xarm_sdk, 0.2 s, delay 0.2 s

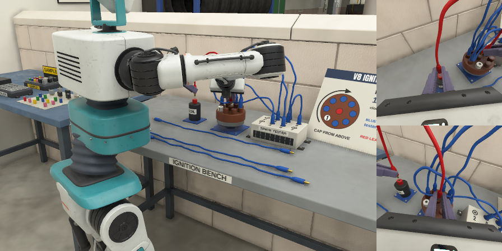R 597 -13 145, 67 48 -56, 58 -82 0, 15. L 552 181 152, 78 -7 -62, -9 -100 0, 15. Base. Camera -406 -948 521, 60 73 -34, 77 -64 -1
right.set_servo_cartesian([596.7, -13.4, 145.2, -179.5, -55.6, 34.9])
right.set_gripper_position(97)
left.set_servo_cartesian([552.2, 181.0, 151.9, -179.7, -51.6, -5.4])
left.set_gripper_position(97)
base.move(0.0, 0.0, 0.0)

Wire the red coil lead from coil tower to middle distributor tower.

right.set_servo_cartesian([598.3, -12.1, 134.3, -179.8, -56.3, 35.1])
right.set_gripper_position(2)
left.set_servo_cartesian([552.3, 180.9, 142.4, -179.7, -51.5, -5.3])
left.set_gripper_position(2)
base.move(0.1, 0.0, 0.0)
